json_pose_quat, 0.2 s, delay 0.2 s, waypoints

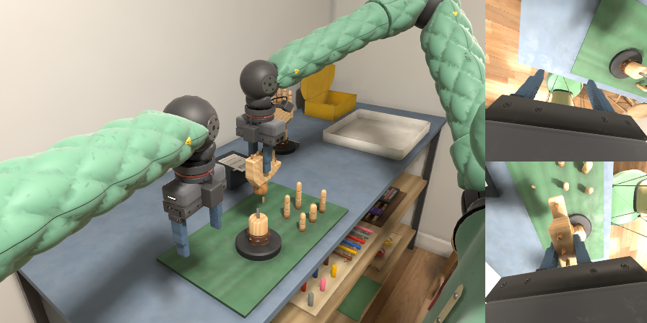R 579 -186 206, 0 -1 -100, -99 11 0, 28. L 534 103 206, 0 0 -100, 0 -100 0, 81. Camera 180 493 603, 50 -75 -44, -84 -54 -3
{"right": {"position": [0.579, -0.186, 0.206], "rotation": [0.001, 0.666, -0.745, 0.004], "gripper": 0.028}, "left": {"position": [0.534, 0.103, 0.206], "rotation": [0.001, -1.000, 0.000, 0.000], "gripper": 0.081}}

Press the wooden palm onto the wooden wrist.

{"right": {"position": [0.554, -0.133, 0.208], "rotation": [0.001, 0.666, -0.746, -0.001], "gripper": 0.000}, "left": {"position": [0.533, 0.103, 0.206], "rotation": [0.000, -1.000, 0.000, 0.000]}}
